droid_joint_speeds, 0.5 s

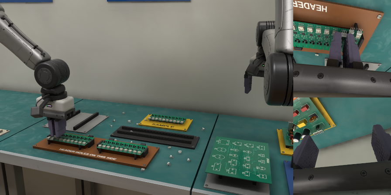R joints -31 4 -3 138 -1 -99 20, 215 -238 953, 13 -4 -99, 26 97 0, 94. L joints -39 66 -59 121 -13 -51 84, -46 332 845, 1 0 -100, 3 100 0, 7. Torso joints 540. Base. Camera -724 -172 1186, 91 31 -28, 32 -95 0

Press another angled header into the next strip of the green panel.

[0.00, 0.00, 0.00, 0.00, 0.00, 0.00, 0.00, 0.00, 0.01, -0.02, 0.00, -0.04, 0.02, 0.03, 0.00, 0.94, 0.000, 0.000, 0.000, 0.000]
